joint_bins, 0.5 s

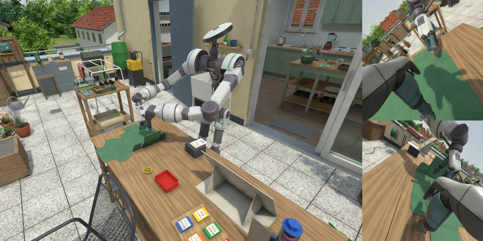R joints 12 53 -10 98 91 -68 -63, 536 -386 37, 5 11 -99, 37 92 12, 52, tips 21 9 154, 22 108 155, 9 55 92. L joints 72 13 -84 78 78 -51 -27, 655 -210 69, 7 2 -100, -7 100 1, 85, tips 21 14 152, 21 -129 153, 8 -54 93. Torso joints 567. Base. Camera 1408 971 934, -62 -62 -49, -70 72 -2

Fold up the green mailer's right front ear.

128 128 128 128 128 128 128 111 128 128 128 128 128 128 128 128 128 120 128 125 119 128 136 118 183 128 128 128 128 128 128 128 128 128 128 128 128 128
